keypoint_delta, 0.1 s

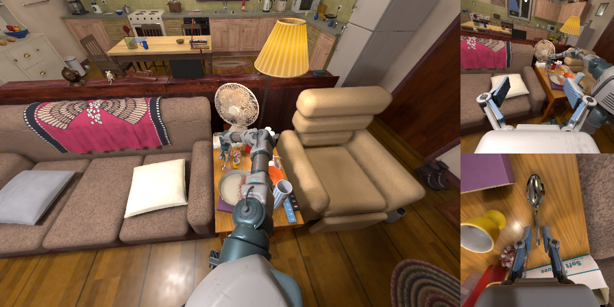R -26 883 686, 0 100 -1, -95 1 30, 20. L -475 381 -130, 25 7 97, 96 -17 -24, 96. Base. Head -72 50. Camera 912, 0 77 64, 100 0 0

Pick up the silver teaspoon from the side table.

R500511500501500500501500500 L500500500500500500500500500 B500500500 E501500
